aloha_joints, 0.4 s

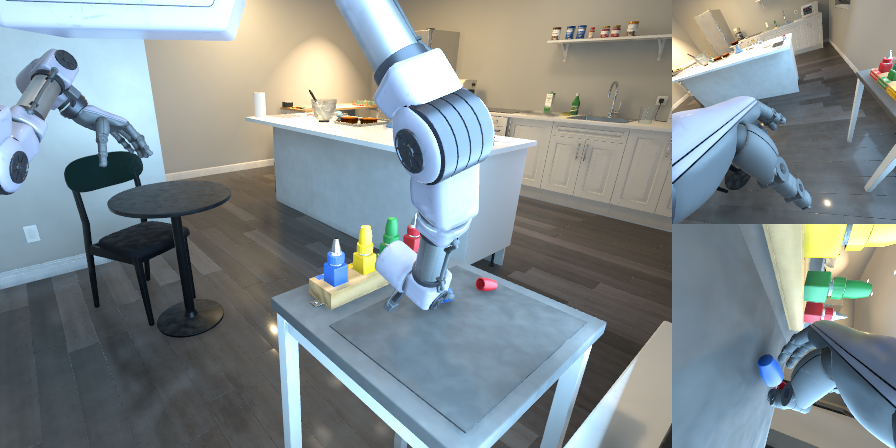R joints -41 22 68 -99 -38 90, 128 -528 890, 0 -81 -58, 100 0 0, 41, tips 15 19 124, 23 75 125, 5 75 125, -11 40 66, -27 37 59. L joints 9 12 114 48 -95 -16, 460 194 1146, -18 -26 -95, -77 64 -3, 96, tips 15 12 123, 26 -105 124, 5 -106 125, -16 -106 122, -40 -102 103. Torso joints 713. Base. Camera -582 -147 1347, 92 -17 -37, -18 -98 1
[0.165, 0.209, 1.994, 0.846, -1.656, -0.285, 1.00, 0.015, 0.012, 0.123, 0.026, -0.105, 0.124, 0.005, -0.106, 0.125, -0.016, -0.106, 0.122, -0.040, -0.102, 0.103, -0.716, 0.391, 1.184, -1.723, -0.670, 1.571, 0.43, 0.015, 0.019, 0.124, 0.023, 0.075, 0.125, 0.005, 0.075, 0.125, -0.011, 0.040, 0.066, -0.027, 0.037, 0.059, 0.713, 0.000, 0.000, 0.000]

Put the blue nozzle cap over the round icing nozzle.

[0.165, 0.210, 1.993, 0.846, -1.655, -0.285, 1.00, 0.015, 0.012, 0.123, 0.026, -0.105, 0.124, 0.005, -0.106, 0.125, -0.016, -0.106, 0.122, -0.040, -0.102, 0.103, -0.669, 0.377, 1.097, -1.798, -0.669, 1.640, 0.43, 0.015, 0.018, 0.125, 0.023, 0.075, 0.125, 0.005, 0.075, 0.125, -0.012, 0.040, 0.066, -0.027, 0.037, 0.060, 0.713, 0.000, 0.000, 0.000]
